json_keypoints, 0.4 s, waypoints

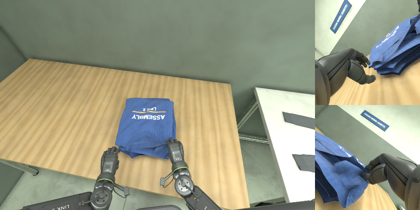R 408 -89 98, 71 6 -70, 70 6 71, 1, tips 14 36 103, 18 49 106, 4 50 106, -11 41 102, -23 42 92. L 375 146 93, 56 -4 -83, -83 6 -56, 33, tips 13 -16 104, 18 -62 105, 3 -62 105, -11 -62 102, -23 -64 92. Base. Head -6 52. Camera 127 -7 756, 62 -6 -78, -10 -99 0
{"right": {"points": [323.1, -95.7, 182.1, 400.7, -89.2, 90.2, 415.2, -88.0, 104.9], "thumb": [14.4, 35.9, 102.6], "index": [18.3, 48.8, 106.0], "middle": [4.5, 49.5, 106.2], "ring": [-10.6, 41.0, 102.5], "little": [-22.8, 42.2, 91.6]}, "left": {"points": [308.5, 151.0, 192.7, 353.6, 147.8, 78.5, 397.1, 144.8, 107.9], "thumb": [12.5, -16.5, 104.4], "index": [17.8, -61.6, 105.1], "middle": [3.4, -61.8, 105.4], "ring": [-10.7, -61.8, 102.0], "little": [-23.3, -63.6, 91.7]}, "base": [0.0, 0.0, 0.000], "head": [-0.100, 0.900]}

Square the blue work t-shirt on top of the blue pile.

{"right": {"points": [316.8, -103.1, 176.2, 394.5, -96.7, 84.5, 408.6, -95.5, 98.7], "thumb": [18.4, 66.9, 82.6], "index": [15.9, 24.8, 94.0], "middle": [3.9, 36.1, 99.5], "ring": [-10.6, 41.9, 102.5], "little": [-23.3, 43.1, 91.6]}, "left": {"points": [308.5, 151.1, 192.7, 353.7, 147.8, 78.5, 397.1, 144.9, 107.8], "thumb": [12.5, -16.5, 104.5], "middle": [3.4, -61.9, 105.4], "ring": [-10.6, -61.9, 102.0], "little": [-23.2, -63.4, 91.7]}, "base": [-0.2, 0.0, 0.000], "head": [-0.098, 0.900]}
